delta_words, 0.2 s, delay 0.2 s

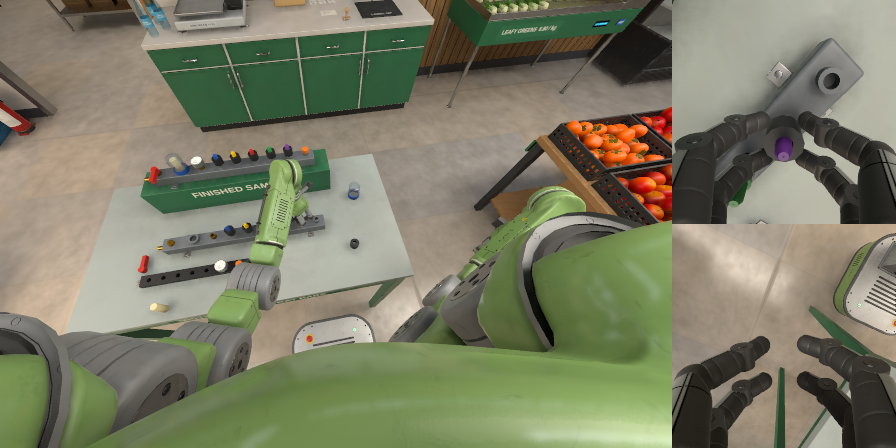R 479 668 261, 0 100 0, -81 0 -58, 22, tips 18 -19 146, 18 19 147, -18 19 146, -18 -19 146. L -141 739 418, 0 100 0, 77 0 -64, 23, tips 20 19 145, 18 -20 146, -18 -17 146, -18 18 146. Base. Head -10 62. Camera 1638, 0 88 47, 100 0 0

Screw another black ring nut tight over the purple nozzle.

R right 0 close 1t500500500i500499500m500500500r500500500 L left 1 down 1 ccw 42 open 3t499502502i500499500m500497501r500503501 B500500500 E500500
